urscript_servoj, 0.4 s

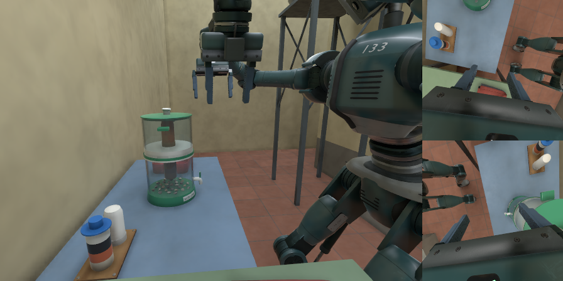R joints 92 49 -64 96 105 -105 -38, 457 -211 432, -1 26 -97, 100 1 -1, 110. L joints 98 32 -74 94 105 -97 -24, 457 81 430, 0 -25 -97, -100 0 0, 66. Torso joints 368. Base. Camera 535 515 441, -9 -97 -23, -100 10 -2
servoj([1.5974, 0.8616, -1.1218, 1.6811, 1.8328, -1.8369, -0.6671]) # right
rq_move(0) # right
servoj([1.7096, 0.5642, -1.2853, 1.6474, 1.8341, -1.6851, -0.4147]) # left
rq_move(102) # left
set_torso([0.368])
set_base([0.000, 0.000, 0.0000])

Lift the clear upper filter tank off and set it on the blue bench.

servoj([1.5963, 0.8620, -1.1219, 1.6791, 1.8324, -1.8366, -0.6691]) # right
servoj([1.7097, 0.5606, -1.2860, 1.6417, 1.8332, -1.6860, -0.4168]) # left
set_base([0.017, -0.028, 0.0032])
